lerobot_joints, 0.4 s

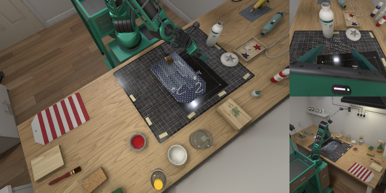R joints 34 20 50 139 -25 7 120, 659 220 75, 16 68 -71, 98 -21 1, 128. Camera 982 -319 775, -36 13 -92, 55 83 -9
{"j1.pos": 34.3, "j2.pos": 20.4, "j3.pos": 49.6, "j4.pos": 138.6, "j5.pos": -24.7, "j6.pos": 6.5, "j7.pos": 120.0, "grip.pos": 100}

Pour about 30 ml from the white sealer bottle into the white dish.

{"j1.pos": 37.5, "j2.pos": 27.5, "j3.pos": 60.4, "j4.pos": 138.1, "j5.pos": -23.1, "j6.pos": 5.4, "j7.pos": 117.3, "grip.pos": 100}
